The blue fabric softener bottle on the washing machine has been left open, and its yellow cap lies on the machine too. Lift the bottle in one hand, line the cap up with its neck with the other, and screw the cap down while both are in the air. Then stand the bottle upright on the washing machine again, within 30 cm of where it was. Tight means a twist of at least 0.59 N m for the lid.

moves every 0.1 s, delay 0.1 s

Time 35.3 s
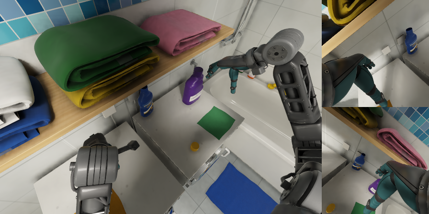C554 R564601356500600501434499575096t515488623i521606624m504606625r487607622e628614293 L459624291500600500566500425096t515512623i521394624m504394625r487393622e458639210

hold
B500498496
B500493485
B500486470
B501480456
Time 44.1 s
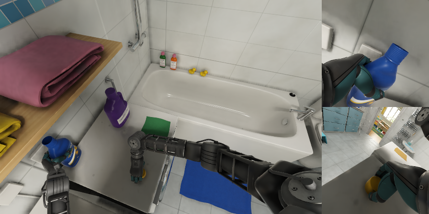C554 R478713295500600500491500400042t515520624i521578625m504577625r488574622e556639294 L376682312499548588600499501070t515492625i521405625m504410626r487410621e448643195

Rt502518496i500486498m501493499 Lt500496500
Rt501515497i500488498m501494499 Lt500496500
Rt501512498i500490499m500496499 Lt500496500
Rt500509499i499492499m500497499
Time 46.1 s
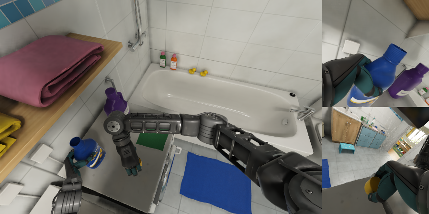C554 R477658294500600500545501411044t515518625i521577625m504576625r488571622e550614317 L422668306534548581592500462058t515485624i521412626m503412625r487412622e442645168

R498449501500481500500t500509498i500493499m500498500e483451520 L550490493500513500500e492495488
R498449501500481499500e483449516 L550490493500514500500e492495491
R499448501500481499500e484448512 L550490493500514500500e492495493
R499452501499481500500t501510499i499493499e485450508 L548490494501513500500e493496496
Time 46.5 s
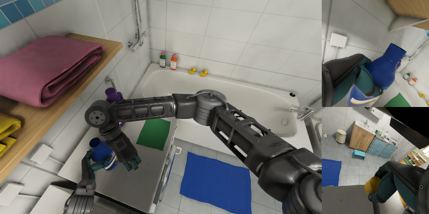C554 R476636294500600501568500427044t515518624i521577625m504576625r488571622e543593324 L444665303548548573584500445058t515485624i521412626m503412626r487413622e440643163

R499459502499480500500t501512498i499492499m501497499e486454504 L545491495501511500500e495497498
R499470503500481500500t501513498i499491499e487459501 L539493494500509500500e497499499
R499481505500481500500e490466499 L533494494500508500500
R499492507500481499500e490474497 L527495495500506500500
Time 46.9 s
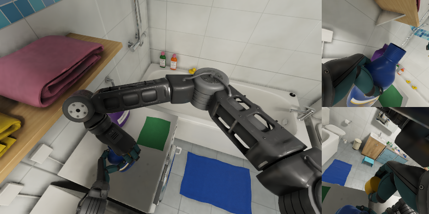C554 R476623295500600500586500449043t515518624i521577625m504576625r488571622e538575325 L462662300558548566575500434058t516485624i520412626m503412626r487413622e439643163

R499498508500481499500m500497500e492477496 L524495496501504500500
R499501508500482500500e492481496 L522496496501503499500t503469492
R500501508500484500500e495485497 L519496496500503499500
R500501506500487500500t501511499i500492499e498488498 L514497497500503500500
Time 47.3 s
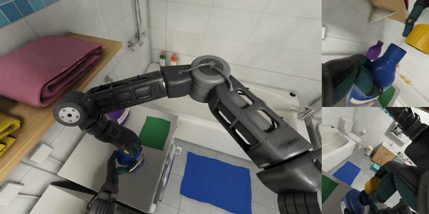C554 R476623299500600500596500473043t515518624i521577625m504576625r488571622e535567323 L472661299562547563572500430058t515485624i520412626m503412626r487413622e441644162

R499501504500491500500e497492498 L509497499
R500501502501495500500t501510499 L505498499
Ri499493499
Rt501509498i499494499m500498499
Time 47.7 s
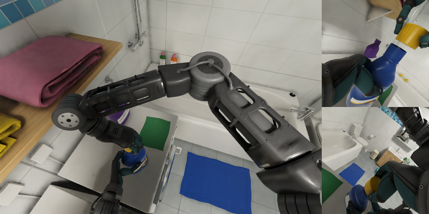C554 R476623299500600501598500482044t515518624i521577625m504576625r488571622e534565322 L475661298562548562571500429058t515485624i520412626m503411626r487412622e442644162

Rt501508499
hold
R498501499501500500500t501510499i500493499
R494502495504500500500t501512498i500492499m500497500e492494495
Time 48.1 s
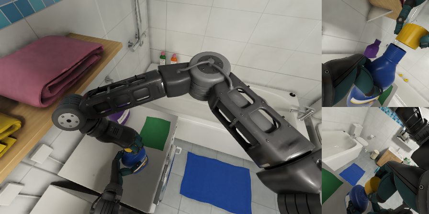C554 R476623299500600501598500482044t515518624i521577625m504576625r488571622e534565322 L475661298562548562571500429058t515485624i520412626m503411626r487412622e442644162

R493503493507500500500e490489493
R496502495508500500500e490487493 Lt503470492
R499503497509500499500e492486493
R500504497509500499500t500510498e492483492
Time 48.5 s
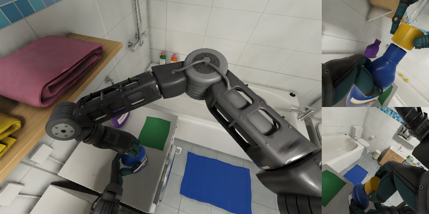C554 R474625298501599512598501482043t515518624i521577625m504576625r488571622e530560319 L475661298562547562571500429058t514485624i520412626m503411626r487412622e442644162

R500504498507500500500e493486493
R500502500504500500500t500509499i500493499m500498499
R500502503
R500501506t501510499i500492499e500496499
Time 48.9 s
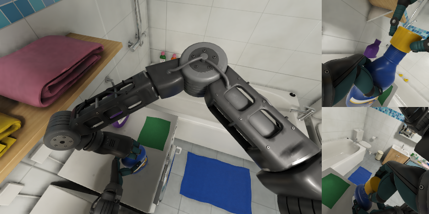C554 R474626297501598519598502482044t515518624i521577625m504576625r488571622e528557317 L475661298562548562571500429058t514485624i520412626m503411626r487412622e442644162

R500501508496500500500t501511498e503493500
R500502507490500501500m500497500e506497503
R500505505486500501500e508504506
R500508503488500501500
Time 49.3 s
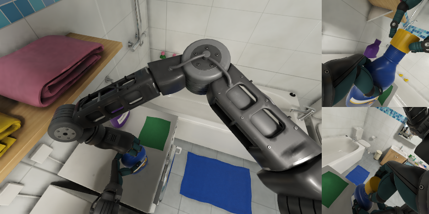C554 R474627299501600507598501482043t515518624i521577625m504576625r488571622e530556318 L475661298562548562571500429058t515485624i520412626m503411626r487412622e442644162

R500507501492500501500
hold
hold
hold
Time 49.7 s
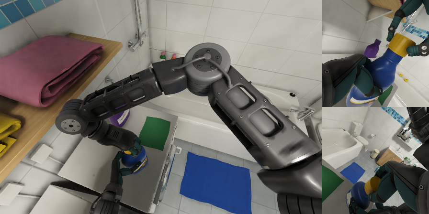C554 R474629299500600500598500482043t515518624i521577625m504576625r488571622e531558320 L475661298562548562571500429058t514485624i520412626m503411626r487412622e442644162

R499505500t501514498i499490499m501496499
R499509500t502523495i499485497m501493498
R500510500t503530492i499481496m501491498
R500508500m500491498
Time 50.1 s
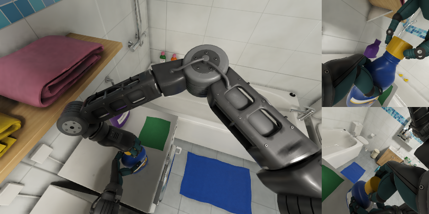C554 R474632299500600500598500482042t515519624i521577625m504576625r488571622e530560320 L475661298562548562571500429058t514485624i520412626m503411626r487412622e442644162

R500506500t503531491i499479495m500490497r500499500
R500504500500502500500
R500502501500513500500
R500501501500527500500e508502505 L500498500501499500500
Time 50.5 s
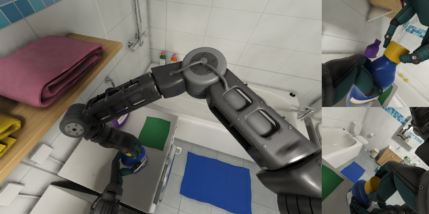C554 R474634299500600500597500475041t515520624i521577625m504575625r488570622e531561320 L474661298562548562571500429058t514485624i520412626m503411626r487412622e442644162

R500501501500541500500 L500498500501497500500
R500500501500551501500e527504514 L501497500500496500500
R501501501500555501500 L501497500500496500500
R501500501500556500500e541501516 L500497500501496500500
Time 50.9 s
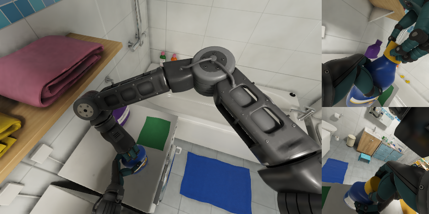C554 R474634299500600500559501420041t515520624i521577625m504576625r488570622e541563325 L475661298560547565574500432058t514485624i520412626m503411626r487412622e446646162

R501501500500556500500 L500498500501496500500
R501501500500556500500e547493511 L500498500500496500500
R500501500500556501500 L500498500500496501500
R500501500500556501500e547487504 L500497500500496501500
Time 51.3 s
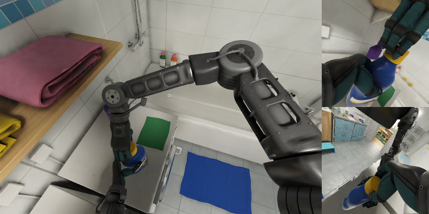C554 R474634299500600501482501402041t515520624i521577625m504575625r488570622e559561330 L475661298556548568577500437058t513485624i520412626m503411626r487412622e451648161

R501501500500555501500 L501497500501497500500t506469493
R501501500499552501500e532475496 L501497500501497500500
R500500500499544501500 L500497500501497500500
R499500500500535501500 L500497500500497500500
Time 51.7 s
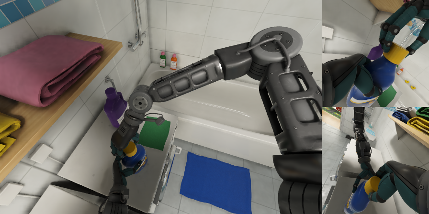C554 R475634299500600500421500439041t515520624i521577625m504575625r488570622e573551329 L475661298553547571580500440058t514485624i520412626m503411626r487412622e456650160

R498501499500529500500
R499500500500528500500 L500497500500498500500
R500500501500524500500e479453477
R501500501500518500500e488474486 L501497500501499501500
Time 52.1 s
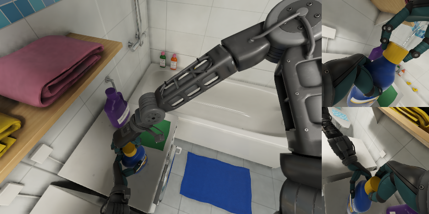C554 R475634299500600500403500474041t515520624i521577625m504575625r488570622e568532322 L475661298551547572582499442058t514485624i520412626m503411626r487412622e458650160

R500501500499515500500e497495497 L500498500501499501500
R499501500500515500500
R499501500500515500500e511519511 L499498500500499500500
R498500500500515501500 L499497500
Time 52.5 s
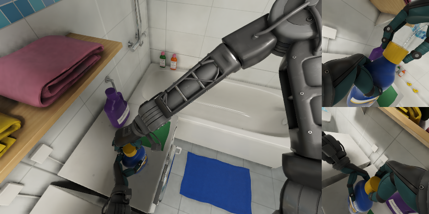C554 R475635299501600500400501495041t515519624i521577625m504575625r488570622e569533322 L475661298550547572582500443058t514485624i520412626m503411626r487412622e459650160

R499500501500515501500e512528513 L500497500500498500500
R499501501500518500500e509529513
R499502501500530499500e503541515 L500498500500498500500
R499501501501543500500e490540513 L500498500500497501500
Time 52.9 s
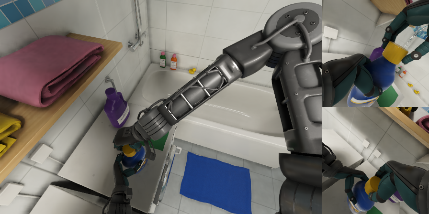C554 R475635298501600500403501523041t515519624i521577625m504575625r488570622e572546328 L475661298549547573583499445058t514485624i520412626m503411626r487412622e461651160

R499501501501552500500 L500497500501496501500
R499500501501556501500e453509499 L500497500501496500500
R498501501500558500500 L500497500500497500500
R499501501500557500500e445506490 L500497500500498501500
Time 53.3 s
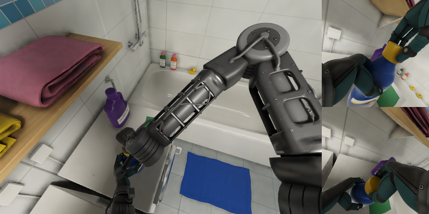C554 R474635299499600499447500585041t515519624i521577625m504575625r488570622e556552328 L475661298545547576586499449058t515485624i520412626m503411626r487412622e466652159

R500501500500551499500e451502487
R500500500501542499500
R500500501500533499500t513531491m500489498e473505491 Lt507470492i499515499r501505499
R500500500500525499500
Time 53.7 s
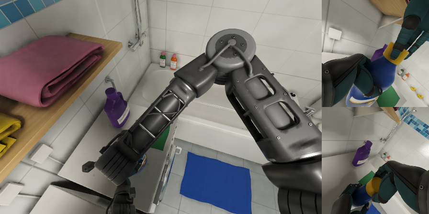C554 R474635299499600500505500600041t504521623i522575625m504578625r488570622e541553324 L475661298545547576586500449058t513484624i520412626m503411626r487411622e466652160

R500500500500515499500t520530492i498482496m500487498
Rt522530492
Rt523531491i497481496m499487497
Lt509470493
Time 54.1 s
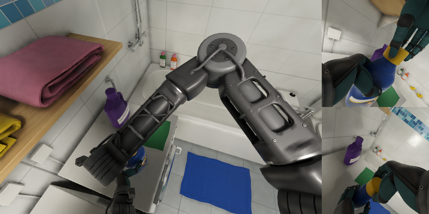C554 R474635299500600501516499599040t505521623i524575625m505577626r488570622e538554323 L475661298546547575586500448058t512484624i520412626m503411626r487411621e465652159

Rt518527493i497484496m499489497
Rt508511499i498493499m500496499
Rt499499500i500501500m501501500r500501500
Rt499497500i500503500m501503500r500503500 Lt510470493
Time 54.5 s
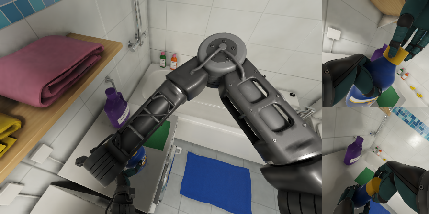C554 R474635299500600500516500599042t504520623i524575625m504578625r488570622e539554323 L475661298545547575586500448058t513485624i520412626m503411626r487412621e466652159

Rt500496500i500505500m501505500r500505500
Rt505484500i499514500m500513500r500516500 L499498500500498500500
Rt508487501i499515500m500510500r500513500
Rt508491501i498509500m499504500r500511500 Lt503469493i500516500r500505500
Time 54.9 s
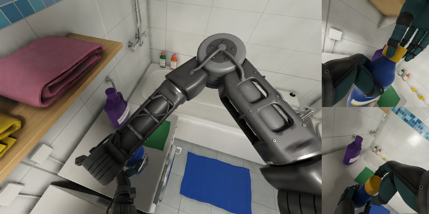C554 R474635299500600500517500598067t508507624i523588626m505589626r488584622e538554323 L475661298544548576587500450058t518485624i519412625m503412626r487414621e467652159

Rt506499501i498500500
R500496501i498496500m500498500
R500491501t502501500
R499482501m500499500 L498499501t502469492i501516499r501505500
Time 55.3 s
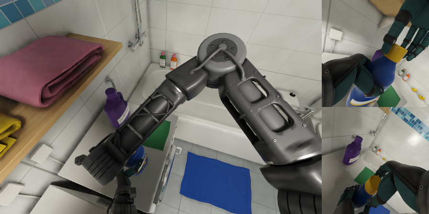C554 R474633299500600500518500598067t514506625i521588625m504588626r488588622e539554323 L475661298544548576587500450058t517485624i519412626m503412626r487414621e468652159

R499475502t501500500 L494501502500499500500
R500475504 L484505503500498500500
R500480506 L473509505500496500500
R499487509 L462514506500495500500
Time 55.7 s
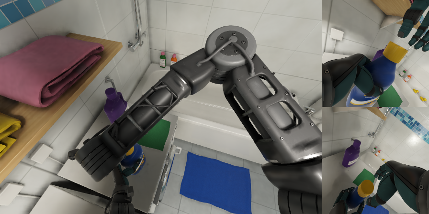C554 R474624300500600500518500598066t515506624i521588625m504588626r488588622e542550323 L469664299541548577588500453058t516485624i520412626m503412626r487413621e466652160

R500493511 L456516508501494500500t502469493
R500495511e507495501 L453518509500493500500e489499509
R500495511 L453518509500492500500e490499511
R499495511 L456517508500493500500e492499511
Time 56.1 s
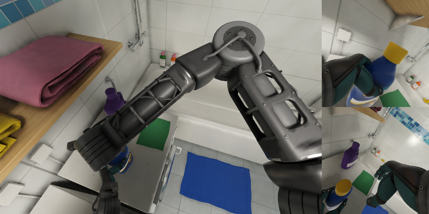C554 R474621305500600500518500598066t515506624i521588625m504588626r488588622e545548324 L450672303534548581592500462058t515485625i520412626m503412626r487413621e462651164

R499496509 L461516507500494500500
R500497507 L472514505500496500500
L482513503500497500500
R500500502 L492511501
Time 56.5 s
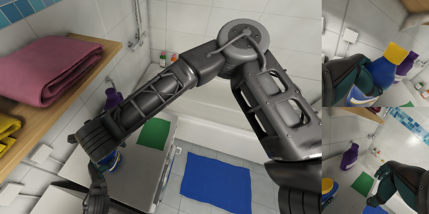C554 R474620307500600500518500598066t515506624i521588625m504588626r488588622e546548324 L437679305529547583595499467058t514485625i520413626m503412626r487413621e461651167

R500500501 L497509500
L499506500
L500504500
hold
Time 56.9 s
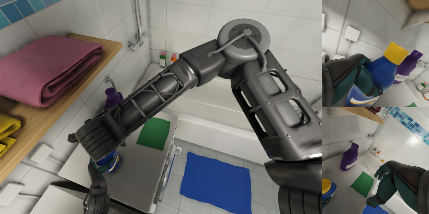C554 R474620308500600500518500598066t515506624i521588625m504588626r488588622e546548324 L436682305529547583595500468058t515485625i520412626m503412626r488413621e462652168

hold
hold
hold
hold
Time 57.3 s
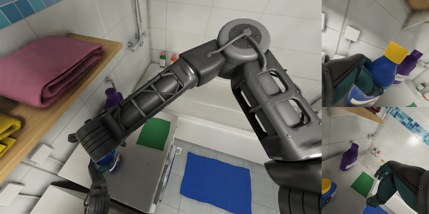C554 R474620308500600500518500598066t515506624i521588625m504588626r488588622e546548324 L437682305528547583595500468058t517485625i521412626m503412626r488414621e463652168

R500500499 Lt500468492i500514500m501510499
hold
L499501499
hold
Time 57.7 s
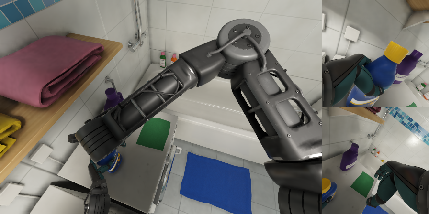C553 R474620308500600500518500598066t515506624i521588625m504588626r488588622e546548324 L437682305528547583595500468058t517485625i521412626m504412626r488414621e463652168

hold
L500502500t499473494i500513500m501509499r500504500
Lt499489499i500505500m500504500r500502500
Lt500501500i500499500m500499500r500499500
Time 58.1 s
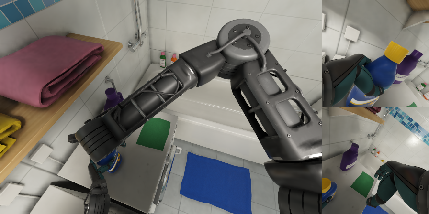C553 R474620308500600500518500598066t515506624i521588625m504588626r488588622e546548324 L437682305529547583595500468059t517486625i521412626m504412626r488414621e463652168

Lt500502500i500497500m500497500r500497500
Lt500503500i500495500m500495500r500495500
Lt498518499i500486499m500486500r500487500
Lt497522498i500487499m500488500
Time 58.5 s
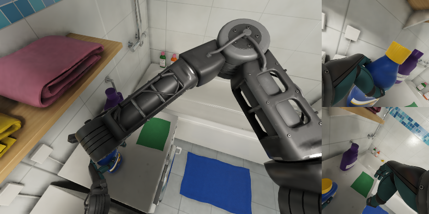C554 R474620307500600500518500598066t515506624i521588625m504588626r488588622e546548324 L437683305528548583595499468074t517494625i521405626m504406626r488407621e463652168

Lt497517498i500494499m500495499
L500499500t499504499i500503500r500498500
L498499495t500497501
L496497488t500496501
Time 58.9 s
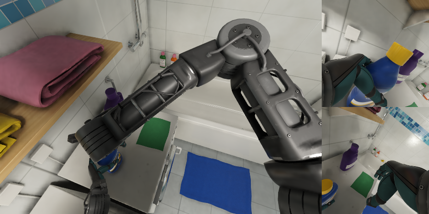C553 R474620308500600500518500598066t515506624i521588625m504588626r488588622e546548324 L436683304528547583595499468092t515508624i521401625m504401625r488400621e462652168

L491495475
L487493464
L484492458e482490458
L485491458
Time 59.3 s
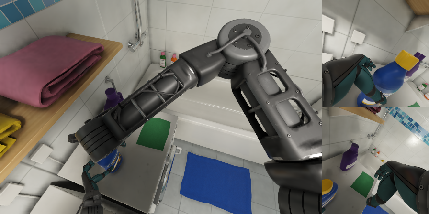C554 R474620308500600500518500598066t515506624i521588625m504588626r488588622e546548324 L431680291528548583595500468090t515506624i521401625m504401625r488400621e458649154

L488492467
L492495477
L496498489
hold
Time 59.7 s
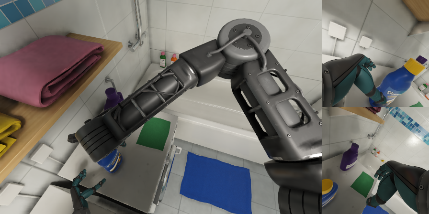C554 R474620307500600500518500598066t515506624i521588625m504588626r488588622e546548324 L428678280529548583595500468090t515506624i521401625m504401625r488400621e455646144

L500500500
hold
hold
hold
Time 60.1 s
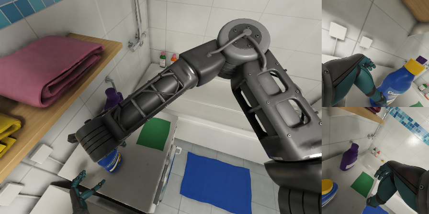C554 R474620308500600500518500598066t515506624i521588625m504588626r488588622e546548324 L428678280529547583595499468090t515506624i521401625m504401625r488400621e454646144

hold
hold
hold
hold
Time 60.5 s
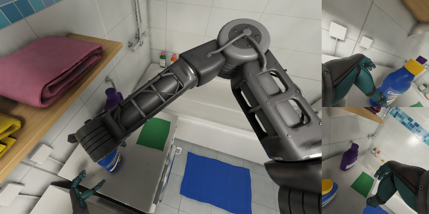C554 R474620308500600500518500598066t515506624i521588625m504588626r488588622e546548324 L428678280529547583595499468090t515506624i521401625m504401625r488400621e454646144

hold
hold
hold
hold
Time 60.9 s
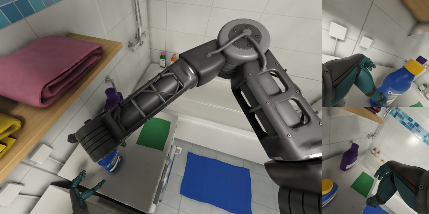C554 R474620308500600500518500598066t515506624i521588625m504588626r488588622e546548324 L428678280529547583595499468090t515506624i521401625m504401625r488400621e454646144

done
